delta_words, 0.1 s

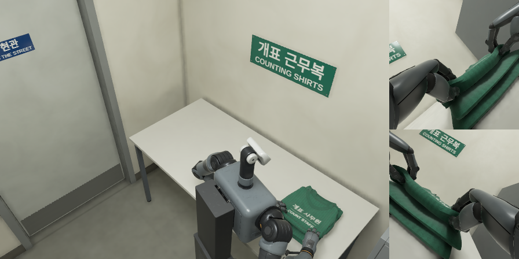R 568 1600 945, 38 68 63, 37 -73 57, 3, tips 18 41 122, 25 61 125, 6 61 125, -13 56 121. L 450 1599 1092, 72 67 18, -66 74 -15, 4, tips 18 -40 122, 25 -61 125, 6 -60 124, -13 -58 122. Base. Camera 1668, -2 65 76, 100 4 0

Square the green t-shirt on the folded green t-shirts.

R left 3 up 9 near 1 close 3t502522490i499483493m500491496r500498500 L left 2 up 9 near 3 close 4t502477489i499518493m500508497r500503499 B500500500
